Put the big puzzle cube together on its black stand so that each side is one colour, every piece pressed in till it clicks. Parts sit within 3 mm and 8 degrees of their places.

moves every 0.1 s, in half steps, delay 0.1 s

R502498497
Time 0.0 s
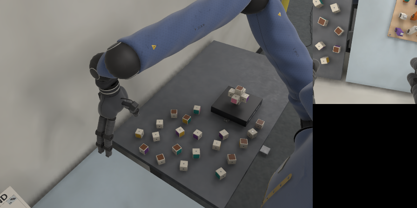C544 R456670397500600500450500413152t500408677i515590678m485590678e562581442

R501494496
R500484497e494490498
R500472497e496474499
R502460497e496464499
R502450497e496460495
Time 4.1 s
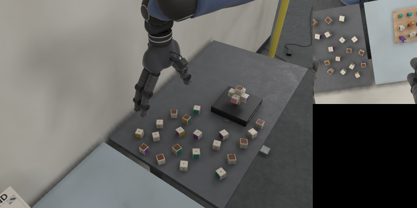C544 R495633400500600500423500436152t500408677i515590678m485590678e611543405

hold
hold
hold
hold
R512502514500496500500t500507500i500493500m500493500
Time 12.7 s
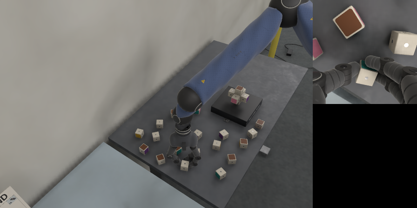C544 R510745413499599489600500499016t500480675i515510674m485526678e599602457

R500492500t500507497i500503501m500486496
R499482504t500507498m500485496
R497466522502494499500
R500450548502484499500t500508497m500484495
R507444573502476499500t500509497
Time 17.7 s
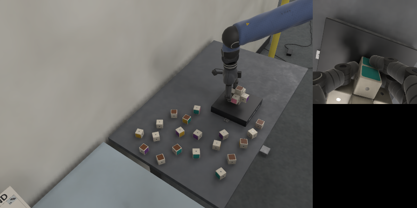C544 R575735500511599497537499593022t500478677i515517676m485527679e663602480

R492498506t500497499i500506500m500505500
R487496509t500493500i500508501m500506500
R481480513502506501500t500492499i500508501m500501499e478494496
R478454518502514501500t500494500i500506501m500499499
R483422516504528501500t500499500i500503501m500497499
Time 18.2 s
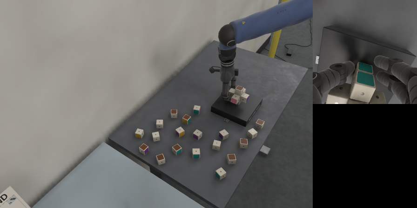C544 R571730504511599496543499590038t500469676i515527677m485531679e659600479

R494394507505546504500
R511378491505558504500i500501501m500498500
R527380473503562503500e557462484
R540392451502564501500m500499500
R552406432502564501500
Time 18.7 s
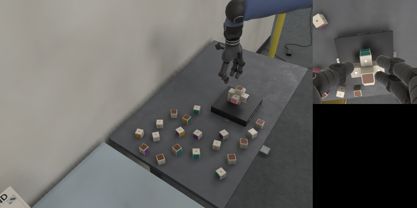C544 R574703502506600496579498562037t500470677i515529678m485529678e669591475

R559430415501564502500
R565456403499566502500e597504491
R565486396498566501500e589516495
R560514393498564501500e580532503
R550544396496564501500e565534505
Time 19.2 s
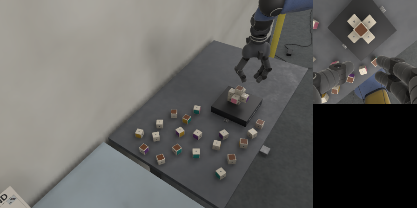C544 R590691478500600496600501504037t500470677i515529678m485529678e695589472

R537572405496564501500e547540510
R523592417496564501500e528554519
R509608430493564502500e511564526
R498614445493562502500e495568532
R488616457493560502500e483570535
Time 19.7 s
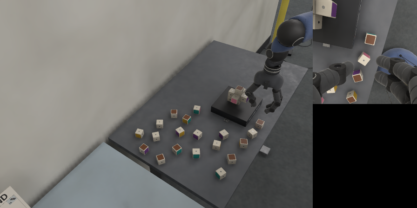C544 R597714456495600495584501446037t500470677i515529678m485529678e705600475

R485602468495550503500e481562530
R487576479497534503500e485548521
R493544488499518504500
R496518493499506502500
R499502496
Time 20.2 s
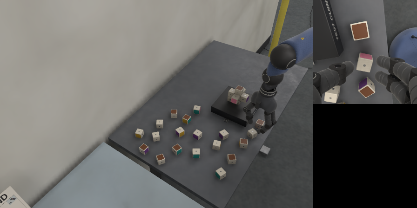C544 R594735451492599494561500421037t500470677i515529678m485529678e699613482

hold
hold
R501512498
R502528499500498500500
R501534498
R499532498t500501500i500499500m500499500
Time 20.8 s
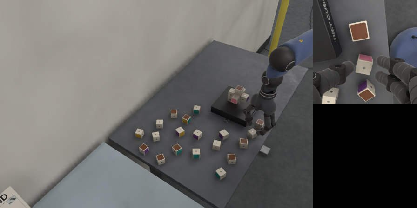C544 R594738451492599494562500422037t500470677i515529678m485529678e698615483

R499524498t500504499i500496499m500497499
R501514496t500503500i500496500m500496500
R501506496t500505500i500495500m500495500
R499502498t500504500i500495500m500496500
R499500498t500505500i500495500m500495500
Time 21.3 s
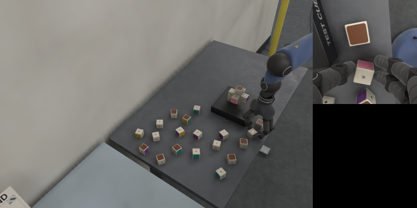C544 R594745450492599494562500422030t500473676i515525678m485526678e697619484

Rt500503499i500497499m500497499
Rt500510496i500493497m500491497
Rt500517493i500489495m500486495
Rt500517493i500490496m500485495
Rt500516494i500492497m500483494
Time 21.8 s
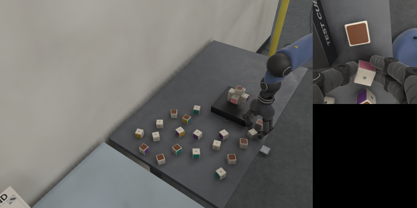C544 R594745450492599494562500422020t500478675i515516675m485524678e697619484

R501496498t500514495i500496499m500481494
R501488498500504500500m500480493e507492496
R498474499500510500500
R496458501501528498500t500512496i500500501m500480494
R495448503500548494500t500511496i500501501m500482494
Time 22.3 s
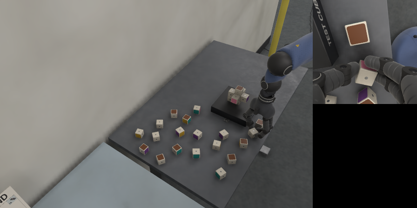C544 R594743451491599494559500420015t500480675i515508673m485526678e698617484

R490450505500564494500t500510497i500502501m500483495e493476494
R486458511500574494500t500509497i500502501m500484495e489476495
R483462514500576494500t500508497i500502501e485480495
R482466518502576494500t500508497i500502501e482482497
R477472522503578497500t500507498i500502501e477488499
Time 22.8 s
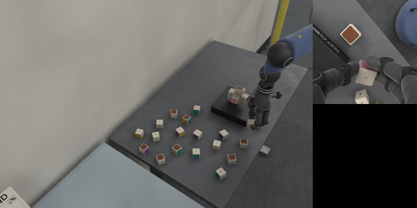C544 R591731454494600498503498400016t500480675i515510674m485526678e695610482

R474478524503578497500i500502501e474492503
R473486527503576497500t500507498m500485496e472496504
R472490529502576499500i500502500m500487496e470496502
R472494529504578499500t500506498m500488497
R473498527506576502500m500489497
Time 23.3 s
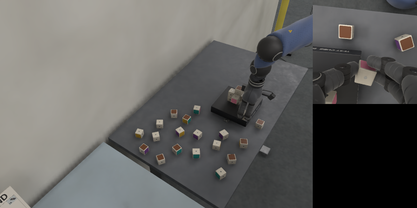C544 R584726462497600503435500424018t500479676i515513675m485525678e687607482

R471504527506576502500i500502501m500488496
R472508529506578502500i500501501m500487496e467510507
R472510529507578504500t500507498i500499501m500486496e467506505
R474512525507576504500e464484495
R475516526507572506500e462482493
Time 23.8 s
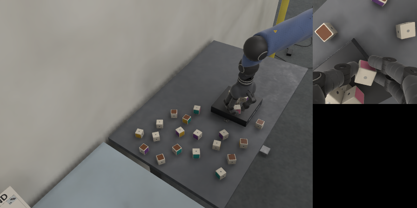C544 R576729471500600509400500495019t500478676i515514676m485525679e674607482

R475516526507568506500t500507498i500500499m500489497
R480516523505550504500t500506498i500502500m500490497
R488516519503530503500t500505498
R493506508503514503500t500504499i500503501m500491497
Ri500501501m500489497
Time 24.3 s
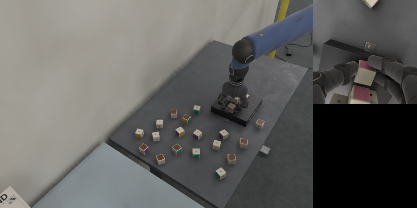C544 R571733478502599512408497539019t500478676i515514676m485525679e669608483

R499496496t500506498
Ri500499500
Ri500500499m500491497
R500504500497500495500t500506498
R501508502497502491500t500505498i500501500
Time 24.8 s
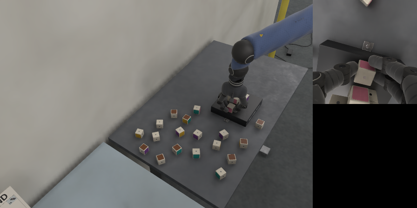C544 R571734478502599513409496541020t500477677i515515676m485524679e667609483

R501506502498502493500t500506498m500490497
R505502504t500507498i500499500m500489497
R510500509t500509497i500497499m500488496
R513500512t500510497
R516500517t500509497e516502501
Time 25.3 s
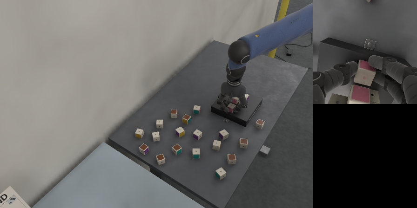C544 R572735480506599511409501542020t500477676i515515676m485524678e666609483

R518498522e516502501
R520498523e522506503
R521498521e522508503
R518498518t500507498i500501501m500489497
R514498515m500488497
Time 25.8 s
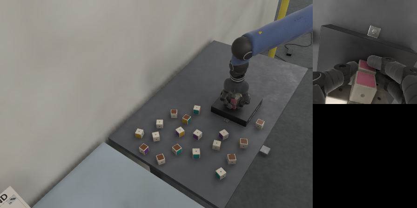C544 R577735486506599511409501542018t500478676i515513675m485524678e672610483

R514498517i500501500
R512498514i500499500
R511500514501502498500t500508497i500501500m500490497
Rt500507497
Rm500491498
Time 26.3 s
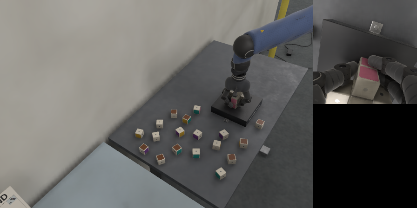C544 R578735487506599510409501541019t500478676i515514676m485525678e674610483

hold
R509498511t500506498i500499500m500492498
R501498502t500502499m500497499
R495498494t500499500i500501500m500501500
R494496492t500498500i500502500m500502500
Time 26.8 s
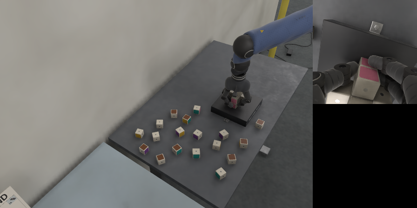C544 R578735487506599510409501541020t500478676i515515676m485525679e674610484

R494496492t500497500i500504500m500503500
R491494487t500496500i500506501m500504500
R487492481500498500500t500494500i500512501m500504499
R476488468500488500500i500510502m500501500e474492496
R467484457498476499500t500496501i500509502m500501500e466486494
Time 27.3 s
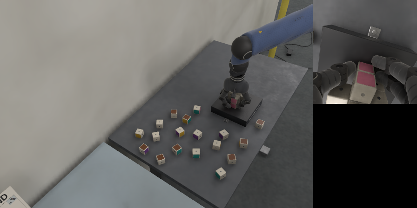C544 R575734484506599511409501541033t500472676i515523677m485530678e671610483

R462482453496456499500t500495500i500508501m500503500e469484493
R462484453496436499500e475486493
R466486454496424499500t500497500e479488494
R466488454494420498500e479488494
R465490456496420499500e479488494
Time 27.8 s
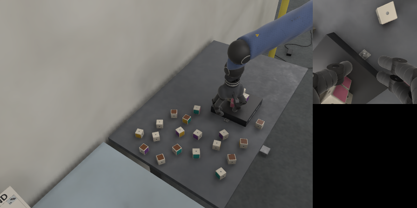C544 R565731472502599510401503487044t500466676i515533678m485533678e663604481

R463492456498420499500e479490494
R463494456498420499500e477490493
R464496454498420501500e477492493
R466496454499420502500e479492494
R465496456502420501500e475492493
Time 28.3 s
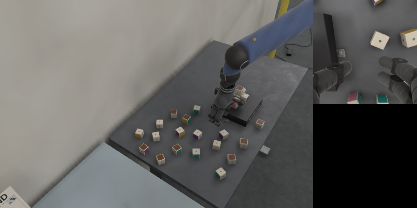C544 R555730460496600507438503422045t500466677i515533678m485533678e655600478

R463498456502420501500e473496494
R464500454503420503500e473494492
R464500454503420503500e475492493
R466500454505420504500e473494492
R465502456507420504500e472494489
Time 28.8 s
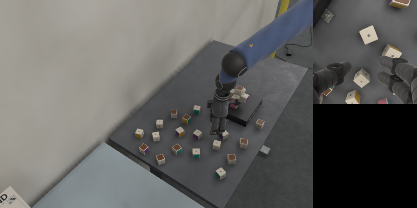C544 R545730448490599505509506401045t500466677i515533678m485533678e647596475

R463502456507420504500e470494489
R463502456507420504500e470496489
R463502456509420505500e470494489
R465504456511420505500e468496488
R466504454511420505500e468498488
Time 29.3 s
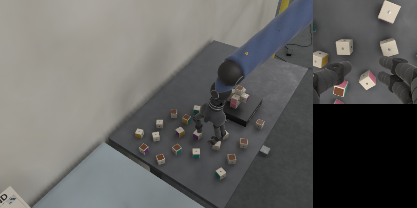C544 R535732437484599503575515436045t500466677i515533678m485533678e637593471

R466506454511424505500e465498485
R465506456511430505500e463498485
R470506462509450505500
R478504470505470504500
R490500484502486501500
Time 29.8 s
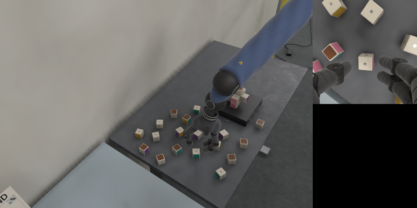C544 R526734426479598502597521491045t500466677i515533678m485533678e627590466

R497498495
hold
hold
R499514498
R497530497499500502500
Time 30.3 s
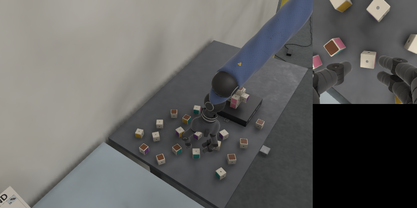C544 R525734425479598501598521495045t500466677i515533678m485533678e625591465

R496536499
R499534498t500503500i500497500m500497500
R499524498i500498500e489516503
R501516496t500503500i500497500m500497500e490510499
R501506496t500505500i500496500m500495500e497508503
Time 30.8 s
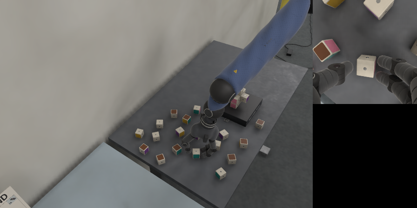C544 R524743425478598501597522495040t500468677i515531678m485531678e622597467

R501502498t500505500i500496500m500495500e501510504
R500500500t500505500i500496500m500495500e501508504
Rt500505500i500496500m500495500e499506502
Rt500499500i500496500m500499500
Rt500501500i500499500m500499500
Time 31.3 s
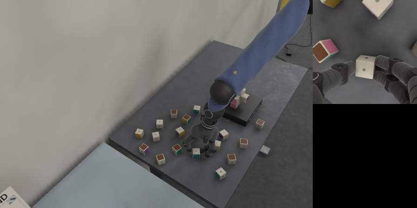C544 R525744425478598501597522495030t500474677i515526678m485526678e621597467

Rt500504498i500498499m500497498
Rt500509497i500497498m500495498
R501496498t500509497i500495498m500494498
R500486500
R501470502494504498500
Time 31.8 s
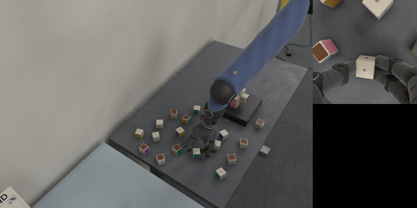C544 R525743425478598501597522495028t500475676i515526677m485526678e622597467

R504448514483516493500
R505430525472526488500
R505422531462536482500
R505422533455540476500e549514523
R506422535454542472500e534516519
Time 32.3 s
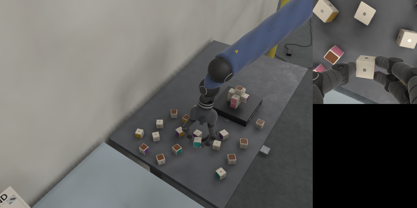C544 R526726432488597478594504466028t500475676i515526677m485526678e636596472

R506422537455542468500
R506422537458542465500
R506424535459540463500
R506426535460538459500
R506426535461534455500
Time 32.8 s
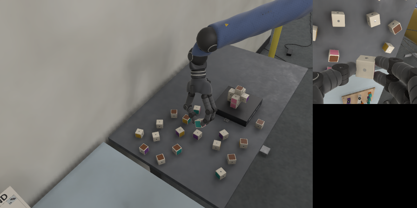C544 R529707441501585447572463441028t500475676i515526677m485526678e639600475

R505426533462532453500
R505428531466528454500
R503438526475520465500
R499454516486510477500
R503476505493504488500
